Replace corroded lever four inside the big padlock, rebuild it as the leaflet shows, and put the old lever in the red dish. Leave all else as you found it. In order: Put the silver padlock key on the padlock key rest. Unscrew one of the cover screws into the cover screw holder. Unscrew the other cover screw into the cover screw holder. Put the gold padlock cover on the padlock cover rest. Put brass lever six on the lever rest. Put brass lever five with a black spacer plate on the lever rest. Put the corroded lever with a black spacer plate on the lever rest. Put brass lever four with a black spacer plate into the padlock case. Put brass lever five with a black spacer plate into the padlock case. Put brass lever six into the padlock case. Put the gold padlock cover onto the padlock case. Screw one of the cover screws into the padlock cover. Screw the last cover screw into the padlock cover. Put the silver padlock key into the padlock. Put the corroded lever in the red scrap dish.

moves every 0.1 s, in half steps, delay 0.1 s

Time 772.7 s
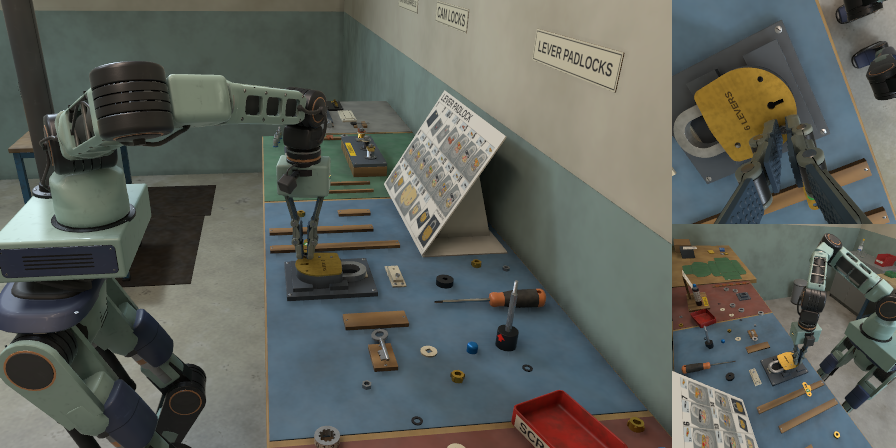C525 R485631502500600501401500485007e436545430

R500498500500396500500e506530492
R500498500500396500500e507532493
R500498500499396499500
R500498500499394499500e504528493
R501498499500396500500
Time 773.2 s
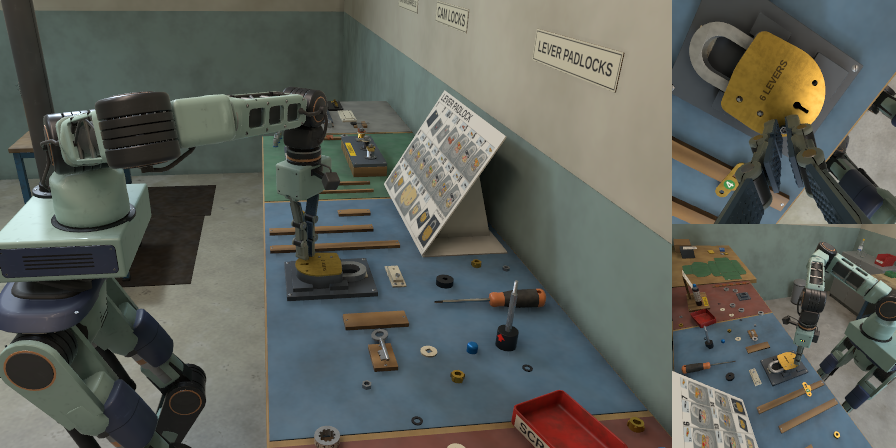C525 R485631502500600500459500409007e438553428

R501496499500400500500e503524494
R501496499499424499500
R500496500500450500500
R500496500500476500500
R499494499
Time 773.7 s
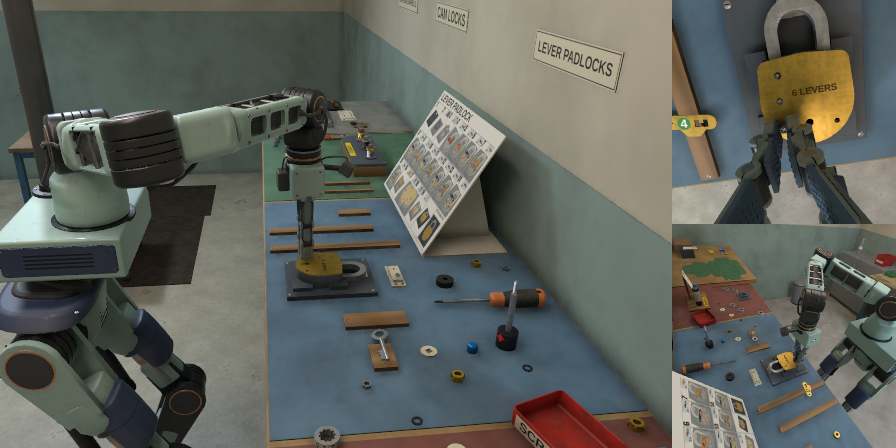C525 R485630502500600501529501404007e438556428

Re500502500
hold
hold
R500500500
R500504500
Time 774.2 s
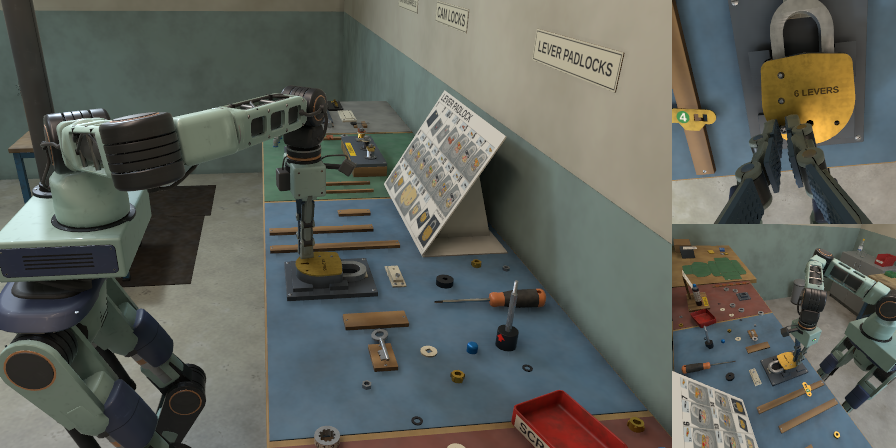C525 R485630502500600501529501404007e438557427

hold
hold
R501502499500500500509
hold
R500502500
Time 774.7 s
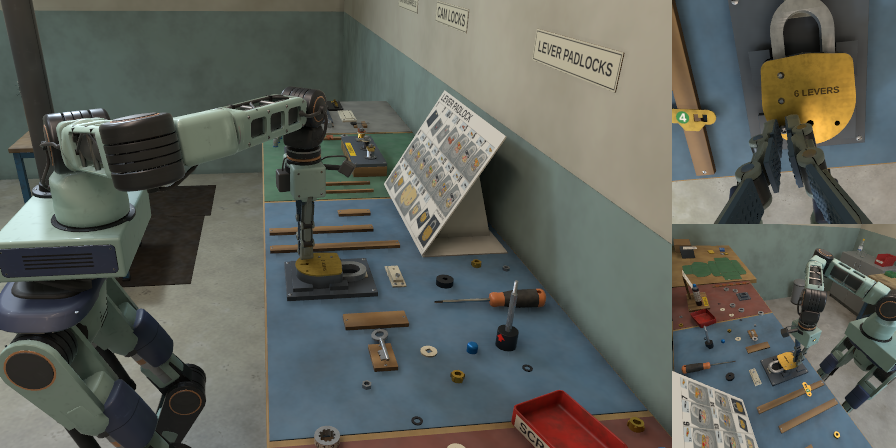C525 R485631502500600501529501404017e438557427

hold
R499500501500502500500
R500498500500516500500
R500498500500536500500e499492501
R500498500500564500500
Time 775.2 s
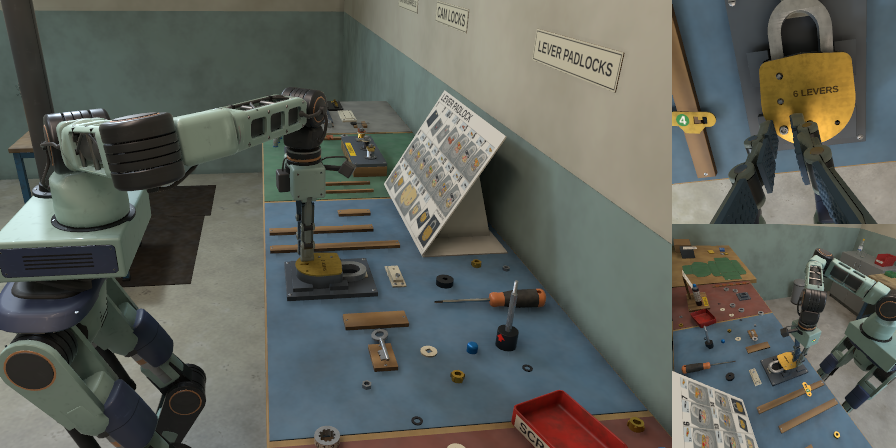C525 R485631502500600501516501401017e438556428

R500500500500586500500e497482503
R500500500501596501500
R500500500501598501500e494478503
R500500500500598500500
R500500500500598500500e496472507
